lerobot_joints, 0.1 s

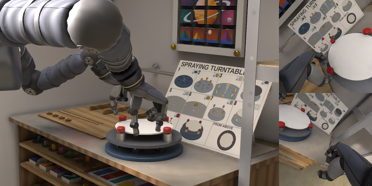R joints 95 69 -115 136 -139 57 -111, 429 -215 151, 0 0 -100, 97 25 0, 36, tips 15 12 124, 15 81 125, 6 43 75, -10 40 66, -22 39 59. L joints 29 33 -42 123 14 -98 58, 487 161 114, 0 0 -100, -99 -17 0, 40, tips 15 -20 124, 24 -75 125, 7 -75 125, -10 -40 67, -22 -39 60. Torso joints 709. Base. Camera 5 -1280 461, 35 92 -18, 94 -35 1
{"right_j1.pos": 94.9, "right_j2.pos": 68.7, "right_j3.pos": -115.0, "right_j4.pos": 136.1, "right_j5.pos": -139.5, "right_j6.pos": 56.8, "right_j7.pos": -110.6, "right_grip.pos": 37, "right_thumb_x.pos": 15.1, "right_thumb_y.pos": 11.8, "right_thumb_z.pos": 124.2, "right_index_x.pos": 15.3, "right_index_y.pos": 81.4, "right_index_z.pos": 125.3, "right_middle_x.pos": 6.2, "right_middle_y.pos": 43.4, "right_middle_z.pos": 74.7, "right_ring_x.pos": -9.8, "right_ring_y.pos": 39.9, "right_ring_z.pos": 66.4, "right_little_x.pos": -21.6, "right_little_y.pos": 39.2, "right_little_z.pos": 59.3, "left_j1.pos": 28.7, "left_j2.pos": 33.0, "left_j3.pos": -42.1, "left_j4.pos": 123.0, "left_j5.pos": 14.4, "left_j6.pos": -98.1, "left_j7.pos": 58.0, "left_grip.pos": 41, "left_thumb_x.pos": 15.0, "left_thumb_y.pos": -20.0, "left_thumb_z.pos": 124.0, "left_index_x.pos": 23.7, "left_index_y.pos": -74.6, "left_index_z.pos": 125.1, "left_middle_x.pos": 6.6, "left_middle_y.pos": -74.6, "left_middle_z.pos": 124.9, "left_ring_x.pos": -9.7, "left_ring_y.pos": -40.2, "left_ring_z.pos": 66.5, "left_little_x.pos": -21.5, "left_little_y.pos": -39.1, "left_little_z.pos": 59.9, "t1.pos": 709.3, "forward.pos": 0.0, "left.pos": 0.0, "turn_left.pos": 0.0}

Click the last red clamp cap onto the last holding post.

{"right_j1.pos": 94.9, "right_j2.pos": 68.7, "right_j3.pos": -115.0, "right_j4.pos": 136.1, "right_j5.pos": -139.5, "right_j6.pos": 56.8, "right_j7.pos": -110.6, "right_grip.pos": 37, "right_thumb_x.pos": 15.2, "right_thumb_y.pos": 12.2, "right_thumb_z.pos": 124.2, "right_index_x.pos": 15.3, "right_index_y.pos": 81.6, "right_index_z.pos": 125.3, "right_middle_x.pos": 6.2, "right_middle_y.pos": 43.4, "right_middle_z.pos": 74.8, "right_ring_x.pos": -9.8, "right_ring_y.pos": 39.9, "right_ring_z.pos": 66.7, "right_little_x.pos": -21.5, "right_little_y.pos": 39.2, "right_little_z.pos": 59.2, "left_j1.pos": 27.4, "left_j2.pos": 33.2, "left_j3.pos": -42.7, "left_j4.pos": 122.2, "left_j5.pos": 13.2, "left_j6.pos": -96.3, "left_j7.pos": 58.3, "left_grip.pos": 42, "left_thumb_x.pos": 14.9, "left_thumb_y.pos": -19.7, "left_thumb_z.pos": 124.0, "left_index_x.pos": 23.8, "left_index_y.pos": -74.0, "left_index_z.pos": 125.2, "left_middle_x.pos": 6.6, "left_middle_y.pos": -74.1, "left_middle_z.pos": 125.0, "left_ring_x.pos": -9.8, "left_ring_y.pos": -40.6, "left_ring_z.pos": 66.3, "left_little_x.pos": -21.3, "left_little_y.pos": -39.1, "left_little_z.pos": 60.0, "t1.pos": 709.3, "forward.pos": 0.1, "left.pos": 0.0, "turn_left.pos": 0.0}
